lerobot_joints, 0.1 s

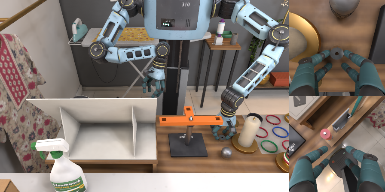R joints 42 33 -83 132 -150 113 37, 306 -104 145, 27 -21 -94, -63 -78 0, 42, tips 19 -29 131, 19 29 131, -19 29 131, -19 -29 131. L joints 72 46 -114 91 -106 54 -31, 436 238 19, 0 -1 -100, 10 -99 1, 30, tips 19 23 131, 19 -24 131, -19 -20 131, -19 19 131. Torso joints 832. Base. Camera 1148 -25 780, -78 -11 -61, -12 99 -2
{"right_j1.pos": 41.8, "right_j2.pos": 32.7, "right_j3.pos": -83.4, "right_j4.pos": 131.6, "right_j5.pos": -150.3, "right_j6.pos": 112.6, "right_j7.pos": 36.7, "right_grip.pos": 37, "right_thumb_x.pos": 18.6, "right_thumb_y.pos": -29.0, "right_thumb_z.pos": 131.1, "right_index_x.pos": 18.6, "right_index_y.pos": 28.8, "right_index_z.pos": 131.3, "right_middle_x.pos": -18.6, "right_middle_y.pos": 28.8, "right_middle_z.pos": 131.3, "right_ring_x.pos": -18.6, "right_ring_y.pos": -28.6, "right_ring_z.pos": 131.2, "left_j1.pos": 71.8, "left_j2.pos": 45.9, "left_j3.pos": -113.7, "left_j4.pos": 90.7, "left_j5.pos": -105.9, "left_j6.pos": 54.0, "left_j7.pos": -31.5, "left_grip.pos": 27, "left_thumb_x.pos": 18.6, "left_thumb_y.pos": 23.1, "left_thumb_z.pos": 131.2, "left_index_x.pos": 18.6, "left_index_y.pos": -23.5, "left_index_z.pos": 131.1, "left_middle_x.pos": -18.6, "left_middle_y.pos": -19.7, "left_middle_z.pos": 130.7, "left_ring_x.pos": -18.6, "left_ring_y.pos": 19.4, "left_ring_z.pos": 130.7, "t1.pos": 831.8, "forward.pos": 0.0, "left.pos": 0.0, "turn_left.pos": 0.0}

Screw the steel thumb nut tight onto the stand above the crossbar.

{"right_j1.pos": 41.8, "right_j2.pos": 32.7, "right_j3.pos": -83.4, "right_j4.pos": 131.5, "right_j5.pos": -150.3, "right_j6.pos": 112.6, "right_j7.pos": 36.7, "right_grip.pos": 37, "right_thumb_x.pos": 18.6, "right_thumb_y.pos": -29.2, "right_thumb_z.pos": 131.2, "right_index_x.pos": 18.6, "right_index_y.pos": 28.6, "right_index_z.pos": 131.4, "right_middle_x.pos": -18.6, "right_middle_y.pos": 28.6, "right_middle_z.pos": 131.4, "right_ring_x.pos": -18.6, "right_ring_y.pos": -29.5, "right_ring_z.pos": 131.4, "left_j1.pos": 71.8, "left_j2.pos": 45.9, "left_j3.pos": -113.7, "left_j4.pos": 90.7, "left_j5.pos": -105.9, "left_j6.pos": 54.0, "left_j7.pos": -31.5, "left_grip.pos": 10, "left_thumb_x.pos": 18.6, "left_thumb_y.pos": 9.9, "left_thumb_z.pos": 126.1, "left_index_x.pos": 18.6, "left_index_y.pos": -1.8, "left_index_z.pos": 123.0, "left_middle_x.pos": -18.6, "left_middle_y.pos": -1.0, "left_middle_z.pos": 123.1, "left_ring_x.pos": -18.6, "left_ring_y.pos": 0.8, "left_ring_z.pos": 123.0, "t1.pos": 831.8, "forward.pos": 0.0, "left.pos": 0.0, "turn_left.pos": 0.0}
